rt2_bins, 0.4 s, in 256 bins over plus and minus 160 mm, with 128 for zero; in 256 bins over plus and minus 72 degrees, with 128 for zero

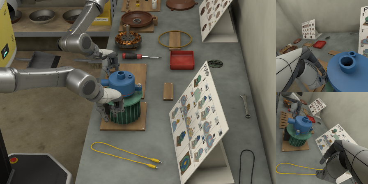R 582 -328 226, 0 0 -100, 71 70 0, 9, tips 16 32 134, 17 69 136, 7 47 81, -11 44 71. L 555 16 169, 20 -9 -97, -56 -83 -4, 0, tips 17 -38 134, 18 -62 136, 7 -47 75, -10 -44 67. Base. Camera 798 -1569 1246, -7 80 -59, 100 6 -4

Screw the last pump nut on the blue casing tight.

0 128 128 128 128 128 128 232 128 128 128 128 128 128 128 128 128 128 128 128 128 128 128 128 128 107 254 128 126 127 128 132 126 128 128 127 128 128 127 128 128 128
